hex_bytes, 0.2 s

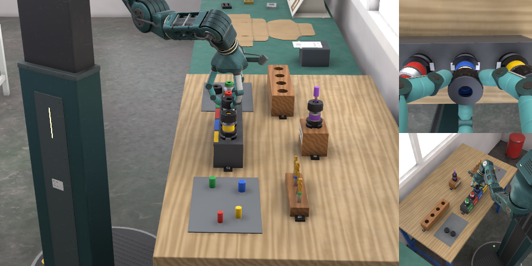R 76 703 1713, 0 100 0, -55 0 -84, 37, tips 0 -27 151, 23 13 152, -23 13 151. Base. Camera 849, 0 42 91, 100 1 0

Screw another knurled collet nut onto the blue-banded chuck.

8007FB81B800800800DAA8008008008008008007FE7F4800800800800
